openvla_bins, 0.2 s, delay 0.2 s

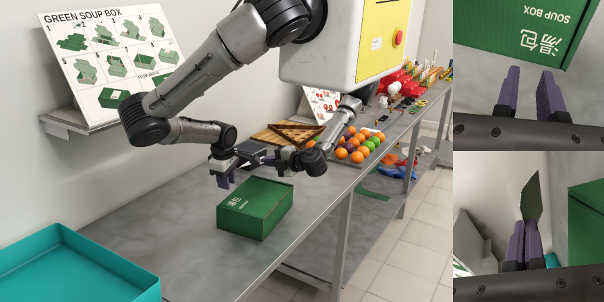R 138 33 1455, -81 -1 59, 18 94 27, 0. L 0 97 1343, 9 85 53, -49 50 -72, 24. Base. Camera 763, 0 -92 -39

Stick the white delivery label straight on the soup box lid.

129 147 95 128 121 125 2 137 128 122 117 125 135 76 128 128 128
